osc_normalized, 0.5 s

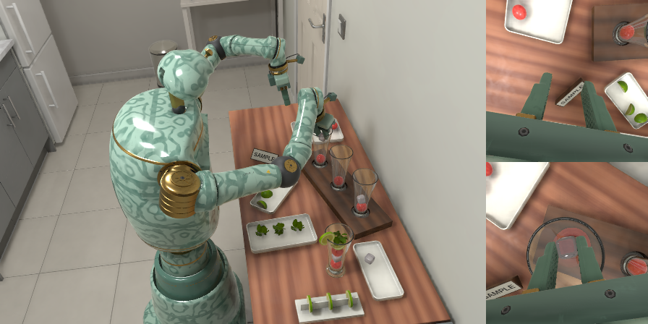R 555 179 163, 29 30 -91, 71 -71 0, 24. L 448 319 242, 18 -1 -98, -1 -100 0, 38. Base. Camera 228 -1043 1083, 2 77 -64, 99 -9 -8

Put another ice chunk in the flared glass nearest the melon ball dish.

[-0.005, 0.002, -0.001, 0.000, 0.000, 0.000, 0.49, 0.000, 0.000, 0.000, 0.000, 0.000, 0.000, 0.30, 0.000, 0.000, 0.000]
